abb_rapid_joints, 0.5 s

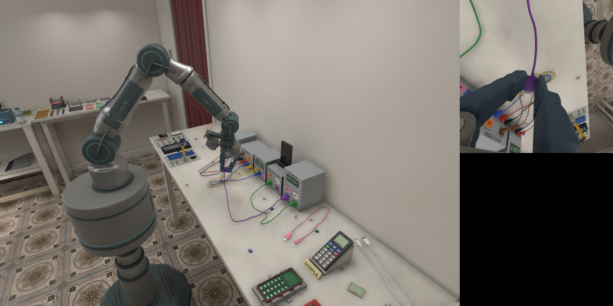R joints 21 34 107 12 48 -78, 499 -143 132, -9 20 -98, -73 65 20, 19. Torso joints 224. Base. Camera 32 -1096 776, 41 78 -47, 87 -49 -5
MoveAbsJ [21.3,34.1,107.4,11.7,47.9,-77.8], vmax, fine, tool0;
g_MoveTo 18.8;
Set_torso [223.9];
Set_base [0.0,0.0,0.0];

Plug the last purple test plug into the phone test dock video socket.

MoveAbsJ [27.3,46.1,87.5,18.0,50.4,-46.9], vmax, fine, tool0;
g_MoveTo 9.6;
Set_base [-0.1,0.0,0.0];
